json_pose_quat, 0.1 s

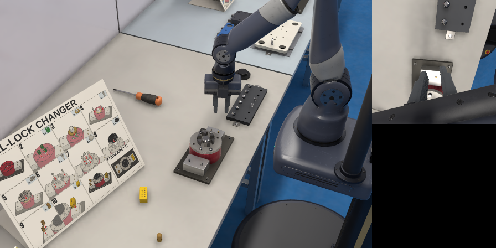R 369 79 109, 0 0 -100, -93 -37 0, 24. Base. Camera 5 1190 1069, 30 -69 -66, -91 -40 0
{"arm": {"position": [0.369, 0.079, 0.109], "rotation": [0.002, 0.828, -0.561, 0.000], "gripper": 0.024}, "base": [0.000, 0.000, 0.000]}

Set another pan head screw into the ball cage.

{"arm": {"position": [0.355, 0.042, 0.099], "rotation": [0.003, 0.872, -0.490, 0.001]}, "base": [0.000, 0.000, 0.001]}
